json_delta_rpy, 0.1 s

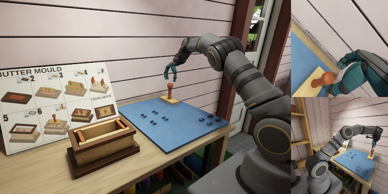R 646 -172 153, 0 0 -100, 100 0 0, 52, tips 13 7 104, 18 72 105, 4 71 105. Base. Camera -24 450 382, 78 -52 -35, -56 -83 0

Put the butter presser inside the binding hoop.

{"arm": {"position": {"x": -0.3, "y": -0.3, "z": 0.5}, "grip": 0.65}}
